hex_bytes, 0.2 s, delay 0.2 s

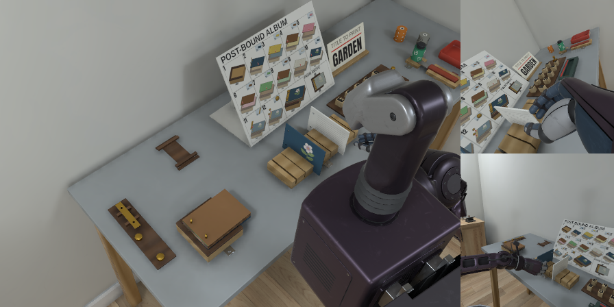R 356 959 851, -76 37 54, 61 9 79, 14, tips 13 26 104, 18 52 105, 4 53 105, -10 53 102, -23 55 92. Base. Camera 1895, 0 77 64, 100 0 0

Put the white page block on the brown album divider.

7DF86B87375E7E77EED4B800800800800800800800800800800800800800800800800800800
